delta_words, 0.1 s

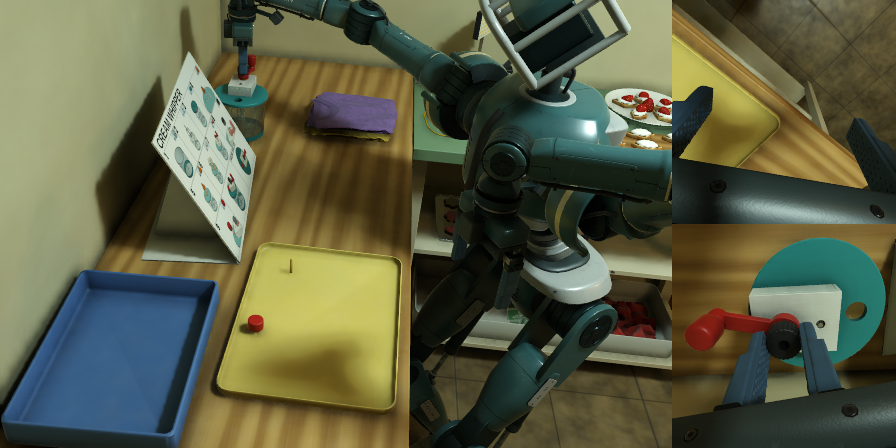R -184 728 1701, 0 100 0, 10 0 -100, 26. L 259 668 841, 0 100 0, 40 0 -92, 110. Base. Camera 1758, 4 57 82, 100 -7 0

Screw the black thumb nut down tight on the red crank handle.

R down 2 near 1 tipaway 0 close 25 L right 0 B500500500
